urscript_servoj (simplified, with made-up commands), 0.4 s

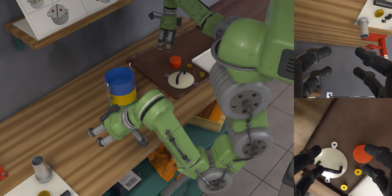R joints 16 13 66 30 136 137 -173, 590 -306 149, 7 12 -99, 32 -94 -9, 66, tips 19 -41 147, 18 41 147, -18 40 146, -18 -41 147. L joints 39 -15 32 140 151 146 16, 420 321 277, 75 1 -66, -2 100 0, 35, tips 18 26 147, 18 -26 146, -18 -26 146, -18 26 146. Torso joints 742. Base. Camera -103 784 997, 45 -59 -67, -83 -56 -6
right: servoj([0.2729, 0.2244, 1.1582, 0.5290, 2.3808, 2.3826, -3.0193])
right: rq_move(122)
right: set_thumb([0.019, -0.041, 0.147])
right: set_index([0.018, 0.041, 0.147])
right: set_middle([-0.018, 0.040, 0.146])
right: set_ring([-0.018, -0.041, 0.147])
left: servoj([0.6744, -0.2691, 0.5653, 2.4379, 2.6296, 2.5558, 0.2795])
left: rq_move(183)
left: set_thumb([0.018, 0.026, 0.147])
left: set_index([0.018, -0.026, 0.146])
left: set_middle([-0.018, -0.026, 0.146])
left: set_ring([-0.018, 0.026, 0.146])
set_torso([0.742])
set_base([0.000, 0.000, 0.0000])

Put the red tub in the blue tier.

right: servoj([0.3264, 0.2570, 1.0240, 0.5273, 2.3454, 2.2623, -2.9112])
right: rq_move(121)
right: set_thumb([0.019, -0.040, 0.147])
right: set_middle([-0.018, 0.041, 0.146])
left: servoj([0.6744, -0.2688, 0.5646, 2.4376, 2.6297, 2.5549, 0.2799])
left: rq_move(182)
left: set_index([0.018, -0.026, 0.147])
left: set_middle([-0.018, -0.026, 0.147])
left: set_ring([-0.018, 0.026, 0.147])
